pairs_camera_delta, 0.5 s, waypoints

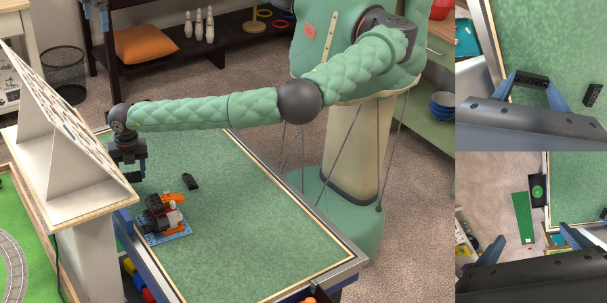R -427 -425 1899, -1 79 61, 60 49 -63, 110. L -293 72 1760, -1 79 61, 97 -14 20, 62. Base. Camera 1198, 1 -79 -61

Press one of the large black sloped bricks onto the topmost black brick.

R: position x=+0 y=+0 z=+0 rotation rx=+0.1 ry=+0.0 rz=+0.0 | L: position x=+47 y=-6 z=-108 rotation rx=-0.2 ry=+26.4 rz=+20.4 grip=-10 | base forward=+0 left=+0 turn_left=+0.0
